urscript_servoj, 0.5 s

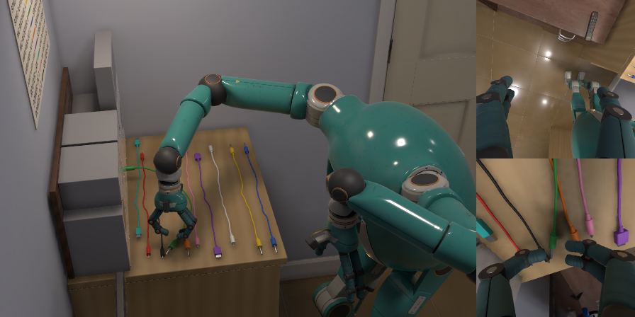R joints 106 64 -84 90 99 -69 -97, 574 -186 38, 6 16 -99, -81 58 5, 25, tips 0 -22 129, 12 21 131, -12 21 130. L joints 110 101 -54 123 -61 105 -35, 366 311 261, 0 0 -100, 0 -100 0, 126, tips 0 75 145, 12 -74 147, -12 -74 147. Torso joints 403. Base. Camera 980 1171 1305, -33 -74 -58, -91 42 -1
servoj([1.8432, 1.1189, -1.4741, 1.5641, 1.7314, -1.2070, -1.6887]) # right
rq_move(204) # right
set_thumb([0.000, -0.022, 0.129]) # right
set_index([0.012, 0.021, 0.131]) # right
set_middle([-0.012, 0.021, 0.130]) # right
servoj([1.9190, 1.7570, -0.9371, 2.1404, -1.0588, 1.8319, -0.6178]) # left
rq_move(0) # left
set_thumb([0.000, 0.075, 0.145]) # left
set_index([0.012, -0.074, 0.147]) # left
set_middle([-0.012, -0.074, 0.147]) # left
set_torso([0.403])
set_base([0.000, 0.000, 0.0000])

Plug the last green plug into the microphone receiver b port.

servoj([1.7700, 1.0951, -1.4468, 1.4607, 1.8332, -1.1921, -1.6585]) # right
rq_move(203) # right
set_base([0.000, 0.000, 0.0001])
